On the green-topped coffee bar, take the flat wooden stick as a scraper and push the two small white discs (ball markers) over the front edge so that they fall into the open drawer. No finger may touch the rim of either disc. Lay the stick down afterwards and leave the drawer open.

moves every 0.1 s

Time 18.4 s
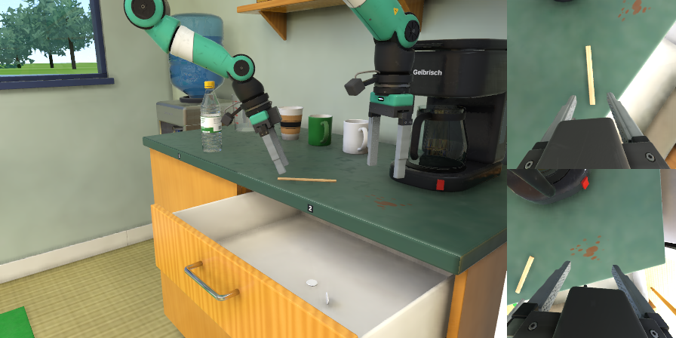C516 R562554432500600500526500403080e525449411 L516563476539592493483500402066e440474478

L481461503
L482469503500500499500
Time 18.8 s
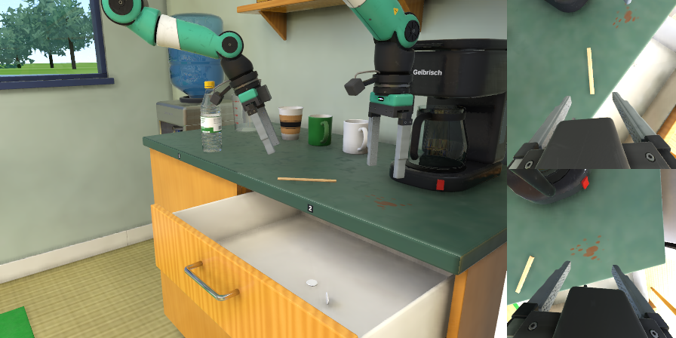C516 R562554432500600500526500403080e525449411 L510552477540591493483500402080e430472477

L497495500500500499500
hold
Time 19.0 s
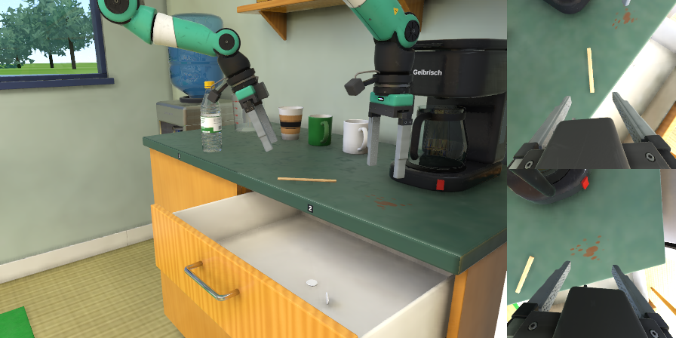C516 R562554432500600500526500403080e525449411 L510551477541591493483500402080e428471477

hold
hold
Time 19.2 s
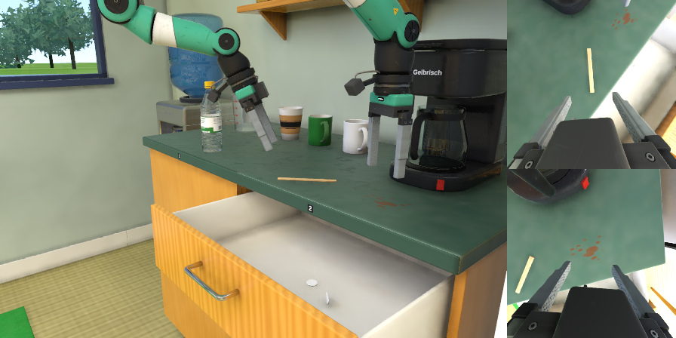C516 R562554432500600500526500403080e525449411 L510550477541591493483500402080e428471477

hold
hold
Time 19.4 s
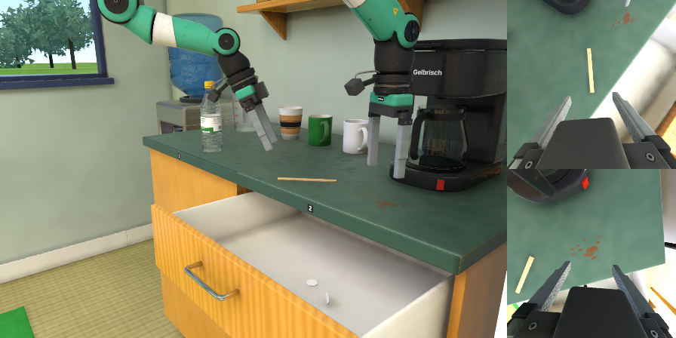C516 R562554432500600500526500403080e525449411 L510550477541591493483500402080e428471477

hold
hold
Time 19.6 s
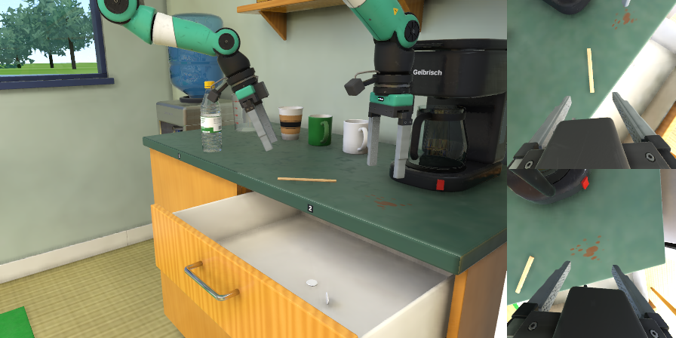C516 R562554432500600500526500403080e525449411 L510550477541591493483500402080e428471477

hold
